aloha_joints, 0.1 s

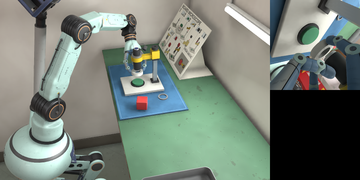R joints -37 14 86 -41 99 134, 424 116 88, 0 -68 -73, -2 -73 68, 50, tips 0 28 103, 33 15 150, -32 14 149. Torso joints 57. Base. Camera 160 -1113 852, 16 80 -58, 97 -22 -3
[-0.652, 0.243, 1.499, -0.717, 1.723, 2.347, 0.35, 0.000, 0.028, 0.103, 0.033, 0.015, 0.150, -0.032, 0.014, 0.149, 0.057, 0.000, 0.000, 0.000]

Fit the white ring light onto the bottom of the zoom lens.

[-0.648, 0.238, 1.497, -0.720, 1.725, 2.338, 0.25, 0.000, 0.029, 0.102, 0.018, 0.011, 0.147, -0.018, 0.011, 0.146, 0.057, 0.000, 0.000, 0.000]
